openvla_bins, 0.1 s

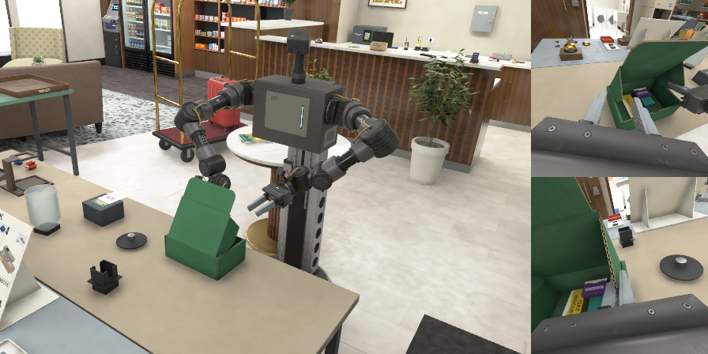R -293 151 1577, -53 59 -62, -84 -26 47, 2. L -35 112 1483, -79 51 -35, -53 -26 81, 44. Base. Camera 904, 5 -91 -40

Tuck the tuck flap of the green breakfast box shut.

128 128 128 128 128 128 10 125 115 122 124 142 128 113 128 128 128
